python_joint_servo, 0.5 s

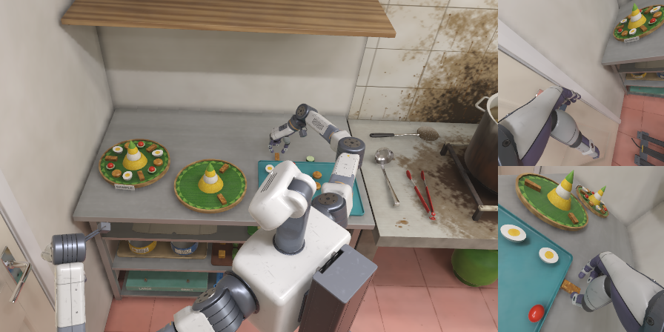R joints 72 70 -78 50 124 -68 -72, 557 -582 50, 0 0 -100, 74 68 0, 19, tips 15 23 124, 15 70 125, 6 43 74, -9 40 65, -22 39 60. L joints 43 68 -10 117 68 -96 29, 491 386 245, 0 0 -100, -100 0 0, 96, tips 15 12 123, 21 -106 124, 4 -106 125, -13 -107 122, -28 -104 102. Torso joints 628. Base. Camera -299 550 1268, 49 -54 -68, -72 -70 4
right.servo_j([1.252, 1.218, -1.359, 0.878, 2.160, -1.182, -1.259])
right.gripper.move(0.019)
right.move_thumb(0.015, 0.023, 0.124)
right.move_index(0.015, 0.070, 0.125)
right.move_middle(0.006, 0.043, 0.074)
right.move_ring(-0.009, 0.040, 0.065)
right.move_little(-0.022, 0.039, 0.060)
left.servo_j([0.743, 1.183, -0.178, 2.041, 1.193, -1.681, 0.504])
left.gripper.move(0.096)
left.move_thumb(0.015, 0.012, 0.123)
left.move_index(0.021, -0.106, 0.124)
left.move_middle(0.004, -0.106, 0.125)
left.move_ring(-0.013, -0.107, 0.122)
left.move_little(-0.028, -0.104, 0.102)
torso.move(0.628)
base.move(0.000, 0.000, 0.000)

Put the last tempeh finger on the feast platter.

right.servo_j([1.202, 1.195, -1.350, 0.840, 2.183, -1.163, -1.309])
right.move_middle(0.006, 0.044, 0.074)
right.move_little(-0.021, 0.039, 0.059)
